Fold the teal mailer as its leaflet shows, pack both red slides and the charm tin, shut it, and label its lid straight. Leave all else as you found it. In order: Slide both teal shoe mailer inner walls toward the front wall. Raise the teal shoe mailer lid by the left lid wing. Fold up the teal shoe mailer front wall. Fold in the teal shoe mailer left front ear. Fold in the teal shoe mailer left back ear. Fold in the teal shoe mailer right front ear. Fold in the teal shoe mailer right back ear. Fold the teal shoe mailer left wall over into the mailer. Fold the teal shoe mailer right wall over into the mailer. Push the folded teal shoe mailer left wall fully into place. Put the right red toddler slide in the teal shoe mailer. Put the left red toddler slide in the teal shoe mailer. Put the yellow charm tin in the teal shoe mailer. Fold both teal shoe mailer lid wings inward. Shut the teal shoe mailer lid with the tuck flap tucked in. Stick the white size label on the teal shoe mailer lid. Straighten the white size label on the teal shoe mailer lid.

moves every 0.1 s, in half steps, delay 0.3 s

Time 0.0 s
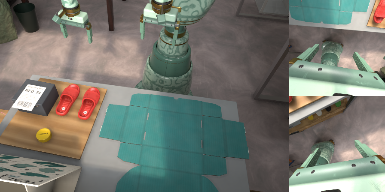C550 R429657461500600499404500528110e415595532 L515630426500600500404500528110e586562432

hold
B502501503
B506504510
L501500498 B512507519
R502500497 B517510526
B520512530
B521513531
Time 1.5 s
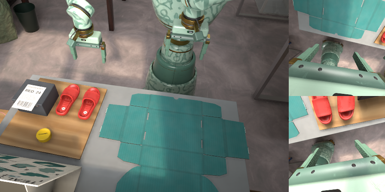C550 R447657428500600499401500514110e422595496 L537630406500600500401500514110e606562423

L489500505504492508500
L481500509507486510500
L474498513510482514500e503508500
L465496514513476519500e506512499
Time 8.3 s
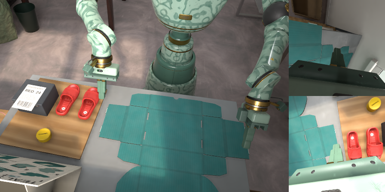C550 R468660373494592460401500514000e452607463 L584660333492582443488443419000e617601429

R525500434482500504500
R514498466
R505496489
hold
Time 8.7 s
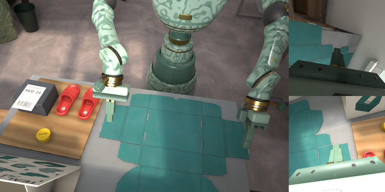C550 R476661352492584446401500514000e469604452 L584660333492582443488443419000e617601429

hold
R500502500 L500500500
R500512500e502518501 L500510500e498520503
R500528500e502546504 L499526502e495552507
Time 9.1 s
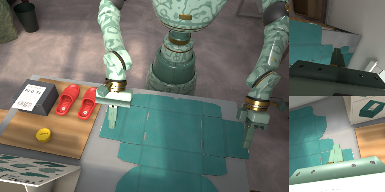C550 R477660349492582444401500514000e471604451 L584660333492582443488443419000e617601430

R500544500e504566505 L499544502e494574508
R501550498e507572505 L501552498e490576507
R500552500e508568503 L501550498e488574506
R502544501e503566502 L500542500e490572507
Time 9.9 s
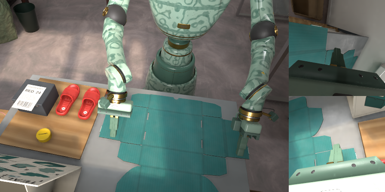C550 R477676349492582444401500514000e473627452 L584676333492582444488443418000e613627432

hold
R500496503 L500498503500500500500
hold
hold
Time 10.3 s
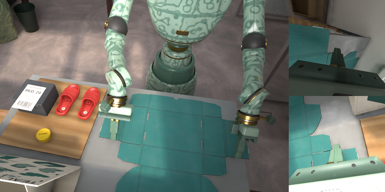C550 R477679349492582444401500514000e474634452 L584678333492582443489442419000e611635433

R498510496498500499500 L497510498
R495522489 L493524493
R495526489 L493526493
R497518493500498500500 L498518496
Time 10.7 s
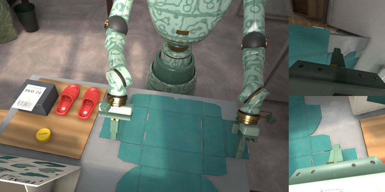C550 R477679349492582443401500514000e474634452 L584679333492582443489443419000e611634433

R501510498 L500512500
R502508501 L500510503
R500512503 L502510501
R499510502 L500510500
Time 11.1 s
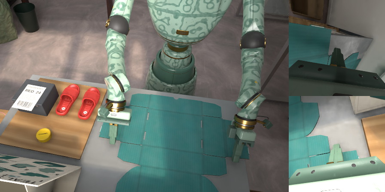C550 R476684346493582443401500513000e476632450 L583684331492582443489443419000e609633432

R499510502 L499506502
hold
hold
L501502498
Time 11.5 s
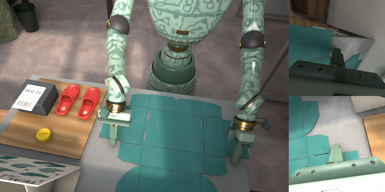C550 R477685347493581442401500513000e476632450 L583686332492582443489443419000e608632432

L501506498
L501510498
hold
hold
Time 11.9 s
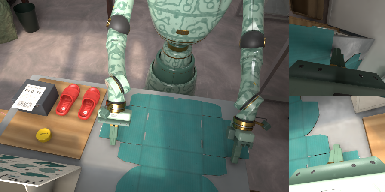C550 R477685347493581442401500513000e476632450 L583686332492582443489442419000e608633432

R503510524 L502510521
R507510549 L504508547
R511510574 L508508572
R513510588 L512508587
R513510593 L514506586
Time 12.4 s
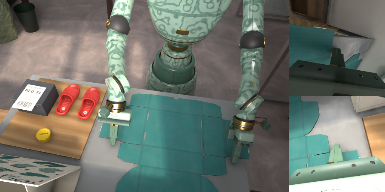C550 R477685349492581442401500513000e473637455 L583686334492581442489441420000e611639436

R512510590 L514506584
R513510588 L514506584
R513510588 L512506583
R512510580 L511506571
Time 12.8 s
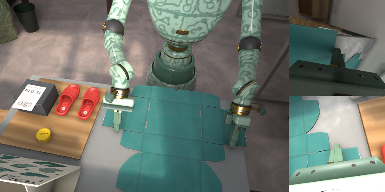C550 R479685366492581441401500513000e467649471 L586686351492581442489442420000e618652451

R510512566 L510506559
R505510541 L507506535
R502508518 L502502511
R504490505 L499482494497504500500e510494493
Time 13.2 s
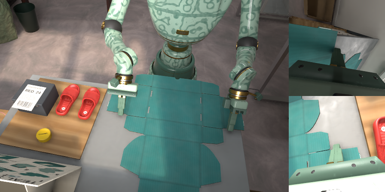C550 R482685382492580441401501514000e465655484 L588686367492581442489441420000e622659464

R509470504508500499540 L498458482488512506528
R532462520514500498540 L499448474472524515500
R556472545521500498540 L501454471460534521533
R573476559528500498540 L499458470454540526500
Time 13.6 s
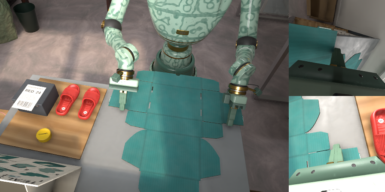C550 R482684386493582443401500514000e465655484 L588683368490580441487440421003e625658464

R577476565532502496540 L495460472453540525524
R574478562530502496540 L494462474455538525500
R568480556524500497530 L490466476459536523500
R550484543518500498500e571502497 L498474479468524517500e567440464
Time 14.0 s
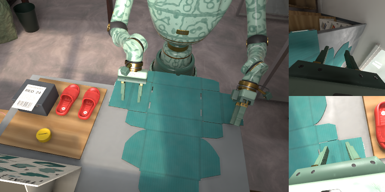C550 R495677396495590457401500514080e479658481 L588673362461556427481417447065e641655467

R525492523e498494489 L508488486484508508500
Re436486479 L505498496
R499502502503500500500e414478473
R499502502e409468469
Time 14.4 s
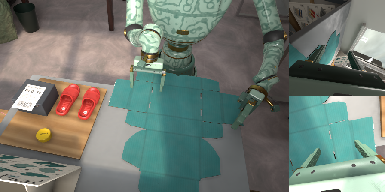C550 R508673406496596472401500514110e490659480 L587667356440530426485405474075e653645462

Re410458471
Re414450468
Re421444466
Re428438466
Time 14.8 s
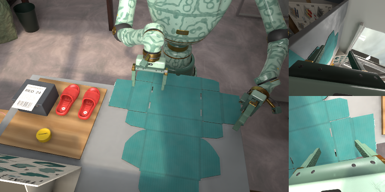C550 R508673406496596473401499514110e471652474 L587667356440529426485404475075e653645462

R502500504e443440469 L498498499499504502518
R511502515504502498500e474466481 L491496491491510506500e499490484
R524502525507502497500e501492491 L490494480485512507500e478508487
R532502528507500497500 L490492476483512507500e451526492
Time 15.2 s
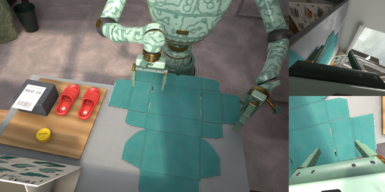C550 R508673406496596473401499514110e457639466 L587667356439529426486404475076e654644461

R532502528506498499500 L489490477481514509500e436534494
R534504532506500499500 L487488476480516510511e430528484
R549516545 L484490471477518511500e426512467
R566526559 L480494469477518511500
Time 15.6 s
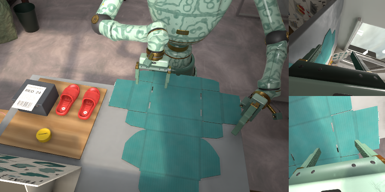C550 R514674411497597477401500514110e458639465 L585666352431518429489402486093e644649459

R573530567 L484494481485510507500
R570530564
R557526555 L502500501500500500500
R539518538
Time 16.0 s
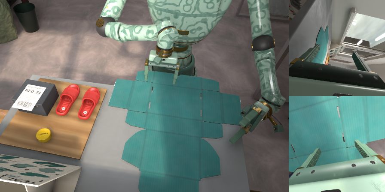C550 R526678422497598479401500515110e465643465 L581664346422501438497400503104e630649451

R520508520
hold
hold
R500500500
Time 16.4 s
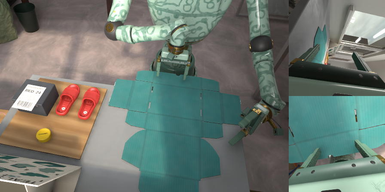C550 R536683432497598479401500515110e471647466 L581664346422500438497400504104e630649451

hold
hold
R501518498
R502536494
R500542493
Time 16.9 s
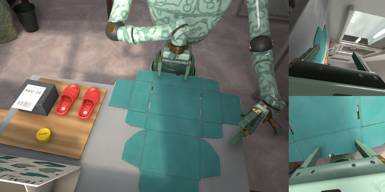C550 R537683433497598479401500515110e471647466 L581664346422500438497400504104e630649451

R499540494
R500524497
R500508500
hold
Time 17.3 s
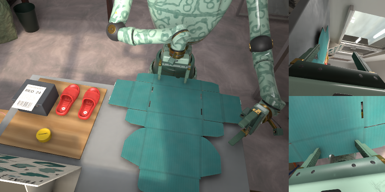C550 R537691431497598479401500515110e472649469 L581664346422500438497400503104e630649451

hold
L479496488
L459492475500502500500
L449492471
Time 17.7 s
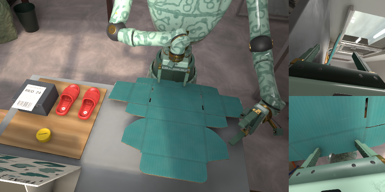C550 R537693431497598479401500515110e472650470 L581664346422500438497400504104e630649451

L454496472
L459498475
R500498500 L465498480
R502482501 L481498489500500500500
